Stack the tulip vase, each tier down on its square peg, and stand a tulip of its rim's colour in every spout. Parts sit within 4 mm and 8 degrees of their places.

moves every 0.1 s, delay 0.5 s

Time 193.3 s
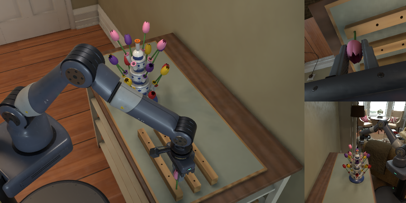C545 R527737396498600500458499591025e459636417

R481465537504498499500
R480469540505498498500
R479471541505497498500
R478471542505497498500
R478472542506497498500
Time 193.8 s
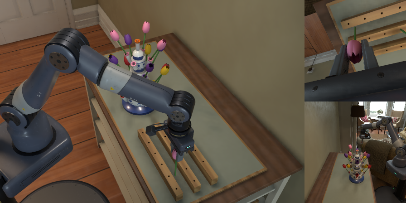C545 R524714402501600503456497590025e449626421

R478472541506497497500
R478472541506497497500
R478473542506497498500
R478474542506497498500
R478474543506497497500
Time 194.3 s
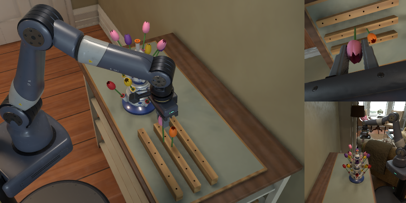C545 R512696426504599513451491587025e429612432

R478473544506497497500
R478475544506497498500
R478477544506497498500
R478479546505497498500
R479483546505497498500
